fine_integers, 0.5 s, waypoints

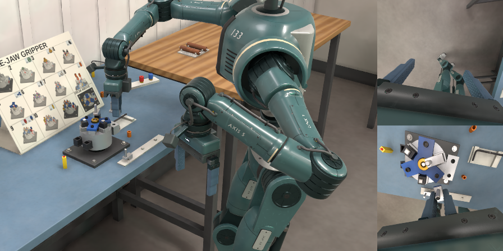R 467 -80 141, 1 0 -100, -17 -99 0, 15. L 232 420 238, -1 0 -100, 58 -82 0, 110. Base. Camera 273 1456 945, -2 -87 -48, -100 1 3
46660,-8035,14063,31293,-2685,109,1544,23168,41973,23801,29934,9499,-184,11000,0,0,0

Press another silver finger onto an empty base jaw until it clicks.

51275,-5866,15263,29955,-9572,147,743,23179,41977,23785,29927,9498,-187,11000,0,-9,0
